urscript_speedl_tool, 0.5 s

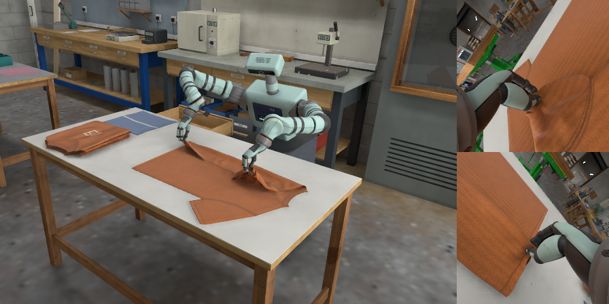R -195 727 1795, 0 100 0, -61 0 -79, 0, tips 14 40 101, 17 49 105, 4 46 104. L 106 698 1416, 0 100 0, 82 0 57, 0, tips 15 -39 102, 18 -49 106, 3 -40 103. Base. Camera 1575, 1 40 92, 100 -3 0

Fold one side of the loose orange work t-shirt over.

speedl(in_tool([0.002, -0.002, -0.005, 0.00, 0.00, 0.00]), a=5) # right
rq_move(255) # right
set_thumb([0.000, 0.000, 0.000]) # right
set_index([0.000, 0.000, 0.000]) # right
set_middle([0.000, 0.000, 0.000]) # right
speedl(in_tool([0.000, 0.007, -0.015, 0.00, 0.00, -0.01]), a=5) # left
rq_move(255) # left
set_thumb([0.000, 0.000, 0.000]) # left
set_index([0.000, 0.000, 0.000]) # left
set_middle([0.000, 0.000, 0.000]) # left
set_base([0.000, 0.000, 0.000])
